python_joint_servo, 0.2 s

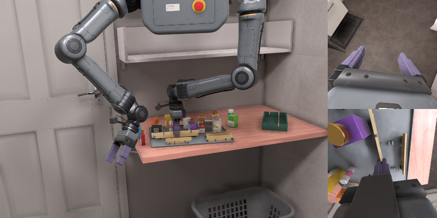R joints -6 3 -69 86 29 -80 116, 167 75 42, 0 0 -100, -97 -25 0, 3. L joints -55 32 -37 102 4 -83 -4, -204 271 53, -59 33 -74, 70 67 -26, 94. Torso joints 734. Base. Camera -1236 -111 536, 95 17 -25, 16 -99 -4
right.servo_j([-0.109, 0.051, -1.201, 1.504, 0.500, -1.392, 2.028])
right.gripper.move(0.003)
left.servo_j([-0.958, 0.552, -0.648, 1.787, 0.063, -1.454, -0.075])
left.gripper.move(0.094)
torso.move(0.734)
base.move(0.000, 0.000, 0.000)

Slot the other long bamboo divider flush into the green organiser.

right.servo_j([-0.056, 0.098, -1.278, 1.636, 0.562, -1.518, 2.040])
right.gripper.move(0.000)
